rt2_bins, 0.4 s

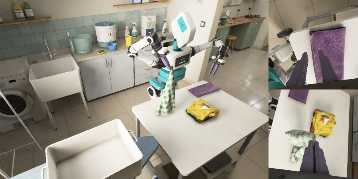R 341 -397 415, 32 41 -85, 95 -10 31, 2. L 340 258 144, -4 -20 -98, 98 -20 0, 28. Base. Camera 1058 -1193 952, -68 45 -57, 57 82 -3

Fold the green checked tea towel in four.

0 137 143 188 143 90 134 254 128 128 128 128 128 128 198 128 128 128
